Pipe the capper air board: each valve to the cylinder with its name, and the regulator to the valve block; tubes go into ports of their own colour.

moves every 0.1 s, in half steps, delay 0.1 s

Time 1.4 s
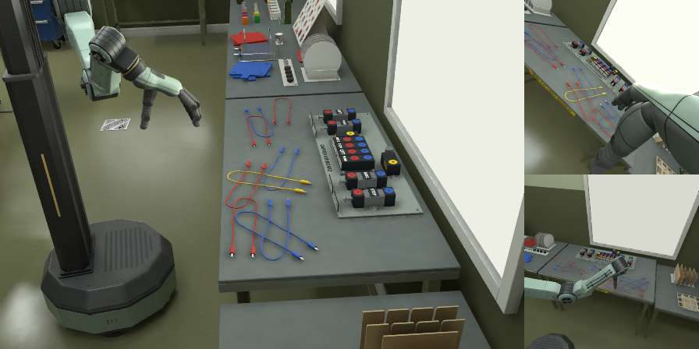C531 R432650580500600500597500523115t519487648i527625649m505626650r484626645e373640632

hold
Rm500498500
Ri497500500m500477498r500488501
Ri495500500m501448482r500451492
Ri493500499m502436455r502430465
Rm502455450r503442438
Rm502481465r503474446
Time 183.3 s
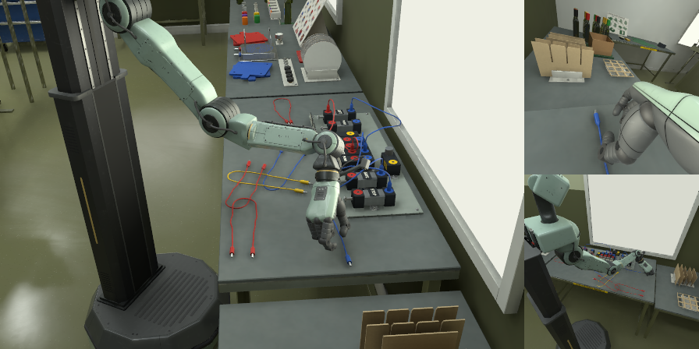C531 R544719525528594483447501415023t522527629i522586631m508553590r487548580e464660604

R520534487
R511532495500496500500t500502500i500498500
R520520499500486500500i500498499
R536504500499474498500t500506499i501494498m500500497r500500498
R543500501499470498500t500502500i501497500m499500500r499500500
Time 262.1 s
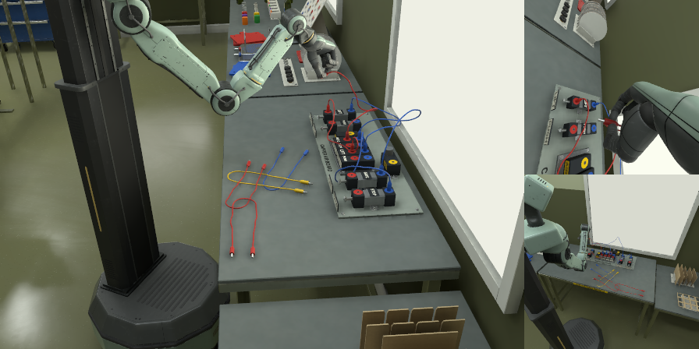C531 R554669698531593480556499583000t521543628i526567631m508554576r486551567e462672671

R513518393490508485500
R513520394491508487500
R513520394491508487500
R513518394490508485500
R513518393490508485500
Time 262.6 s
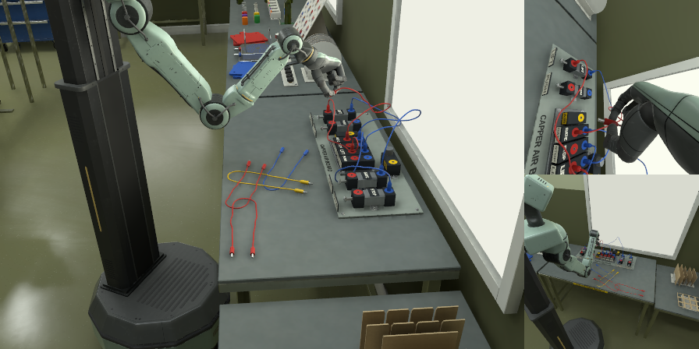C531 R558674668542586470562498579000t521543628i526567631m508554576r486551567e455679658

R513518394491508487500t505516492
R515520393491506487500
R515520393491506487500
R514520392491508487500
R513520394492508488500
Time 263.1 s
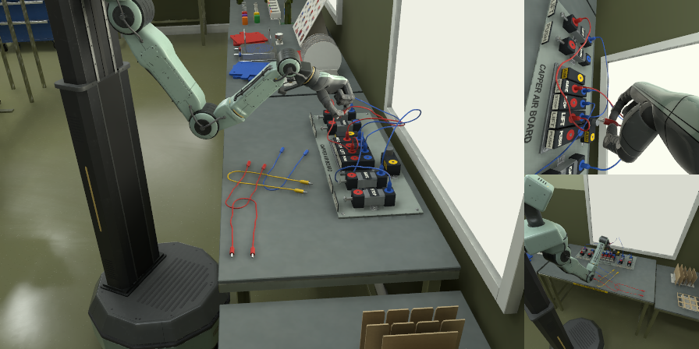C531 R562679637550577461566496575000t522543628i526567631m508554576r486551567e449683648

R514522396492506488500
R514530396494506488500
R513540399495506489500
R511558416494504492500
R509576435494504492500
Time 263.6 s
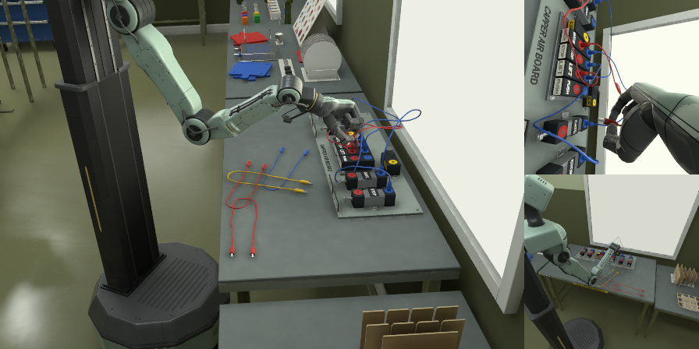C531 R567687608555569453570493571000t522543628i526567631m508554576r486551567e445683639

R504576464
R502564490498502496500
R501544502t506516492
R499526503
R499510503t502516492
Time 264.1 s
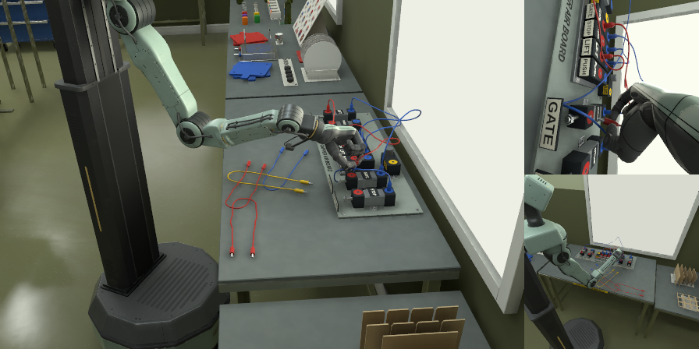C531 R568704601556566451571492570000t522543628i526567631m508554576r486551567e440686638

hold
hold
R500500500
hold
hold
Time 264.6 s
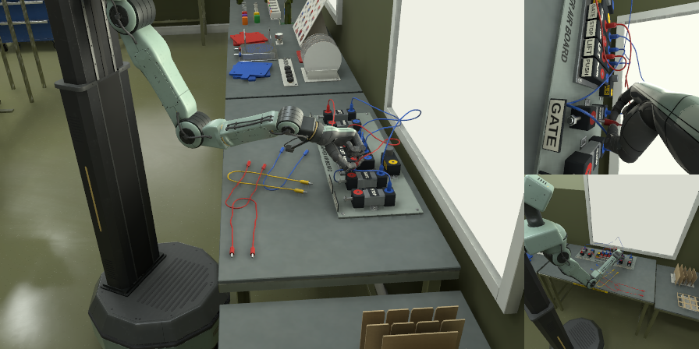C531 R568705601556566451571492570000t520543628i526567631m508554576r486551567e439686639

hold
R502508508486502487500t504515493
R502518513477502476500t504513494i501486492
R497520511482502482500i501487493
R496514505t504512495
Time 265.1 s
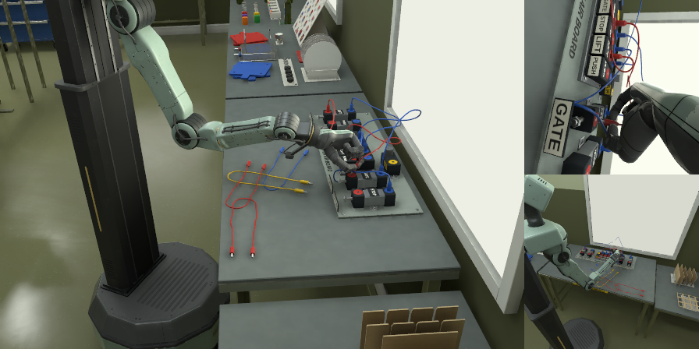C531 R568707603562555444571492570000t520543628i528566631m508554576r486551567e435688642

R498510501
R496506500i500488493
R490504503t504511495
R488504504500500500500
R488504504
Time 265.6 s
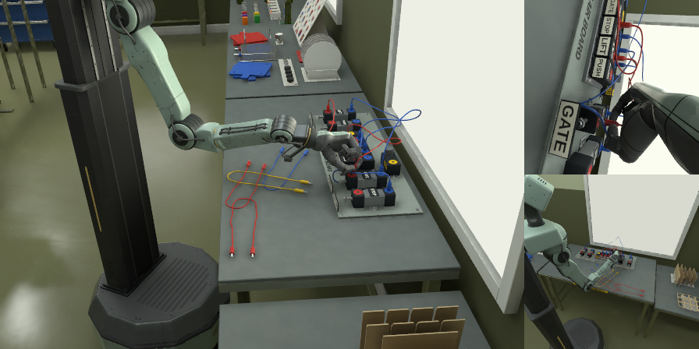C531 R567707603563552443571492570000t520543628i525567631m508554576r486551567e432689643

R488506504
hold
hold
hold
hold
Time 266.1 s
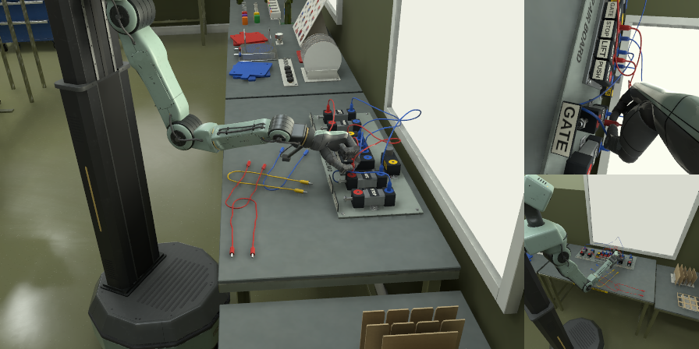C531 R566707604563552442571492570000t520543628i525567631m508554576r486551567e431690644

hold
R494508501496500497500t505518491i504482489m500500501r500500501
R492510502495500494500t506527484i505475482
R492516502t506527483i506474481
R494522501499500498500t507527483
R496534500504500498500m500500499
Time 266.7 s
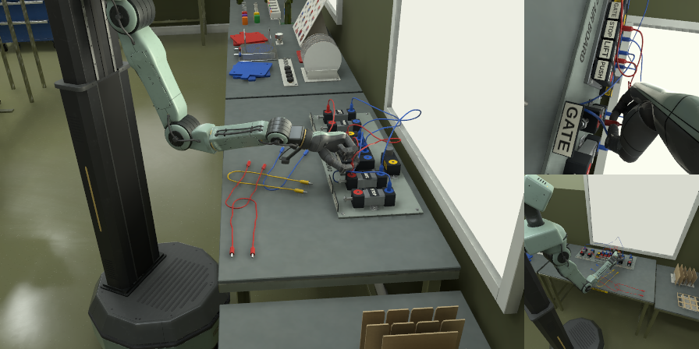C531 R565707604565548441571491570000t519544628i525567631m508554577r486552568e429691645

R495544498507500496500r500500499
R493554499508498498500
R492560497506498499500
R491558496
R491544496500500504500t516522487i506473482
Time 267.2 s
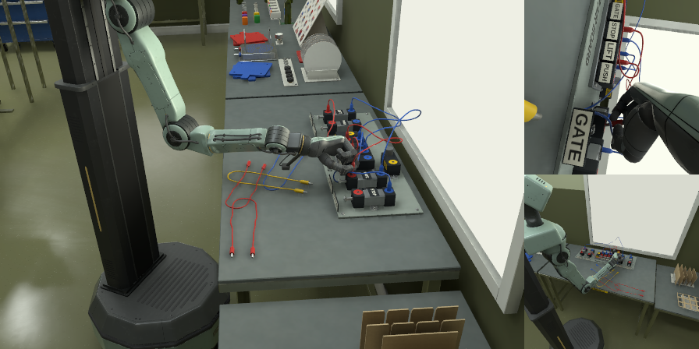C531 R565711605568547444570483570000t509549625i525566630m508554576r486552567e427691645

R491518496496500509500
R493502495493498513500
R495500494t516523486i506472480
R492502493497500504500
hold
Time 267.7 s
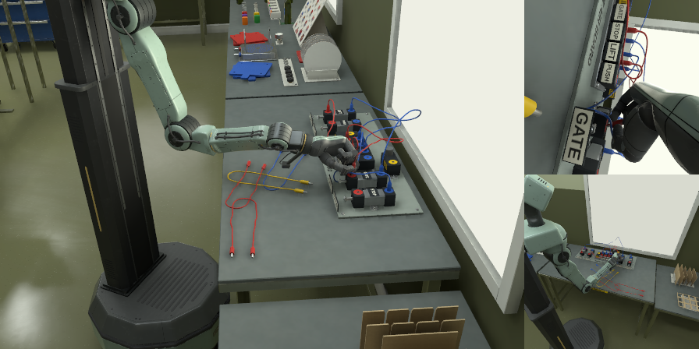C531 R565711605566549442570489571000t510548626i525566631m508554576r486551567e428691645

hold
hold
hold
R502500504
hold
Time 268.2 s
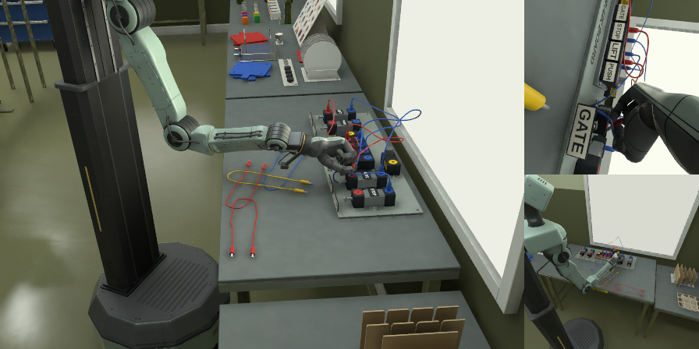C531 R564711604565549442570490571000t508548625i526562630m508554576r486551567e428691645

hold
hold
R498500496
hold
hold
